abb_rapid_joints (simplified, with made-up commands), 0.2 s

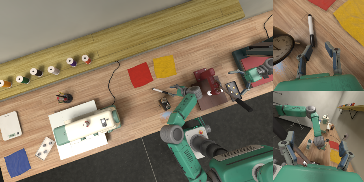R joints 134 22 34 87 53 -67 62, 532 -44 360, -17 98 -7, 98 17 5, 116. L joints 105 20 58 88 74 86 128, 615 243 45, 32 51 -79, 85 -53 0, 40. Torso joints 327. Base. Camera 567 522 1241, 10 -2 -99, -29 -96 -1
T_ROB_R: MoveAbsJ [133.9,22.1,33.8,86.7,53.3,-67.1,62.1], v10, fine, tool0;
T_ROB_R: g_MoveTo 116.0;
T_ROB_L: MoveAbsJ [105.3,19.7,58.1,88.4,74.3,85.7,127.7], v10, fine, tool0;
T_ROB_L: g_MoveTo 40.0;
Set_torso [326.8];
Set_base [0.0,0.0,0.0];

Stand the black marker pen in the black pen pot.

T_ROB_R: MoveAbsJ [133.9,22.1,33.8,86.6,53.2,-67.1,62.2], v10, fine, tool0;
T_ROB_L: MoveAbsJ [105.5,22.6,57.2,93.2,70.7,85.7,128.5], v150, fine, tool0;
Set_torso [325.9];
Set_base [-0.1,0.0,0.0];
